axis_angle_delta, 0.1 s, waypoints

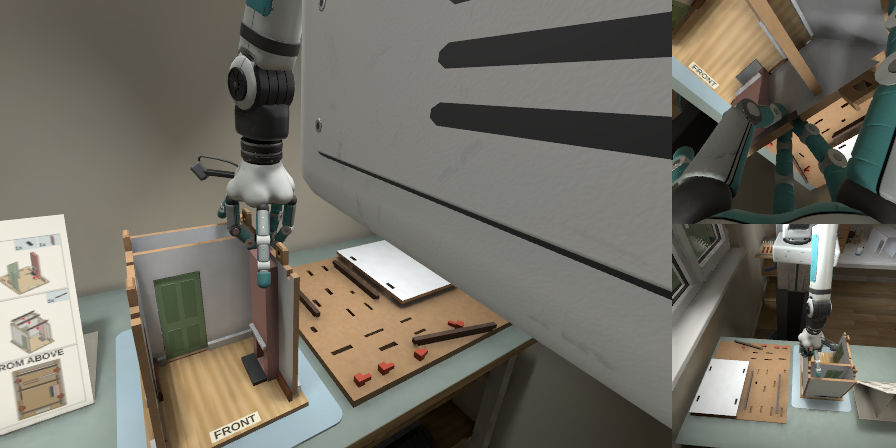R 561 122 225, 11 0 -99, 6 -100 1, 5, tips 0 -11 146, 111 -37 130, 6 8 146, -5 8 146, -112 -36 129. Base. Camera 58 258 469, 82 -45 -36, -46 -89 5

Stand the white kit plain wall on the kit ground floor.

position: -0.1 0.0 0.1; rotation: 0.70 0.71 0.13 0.1; gripper: 1.0; thumb: 0.0 2.4 -1.7; index: 0.0 0.0 0.0; middle: -1.2 -1.9 -1.5; ring: 1.3 -1.9 -1.5; little: 0.0 0.0 0.0
base: 0.0 0.0 0.0
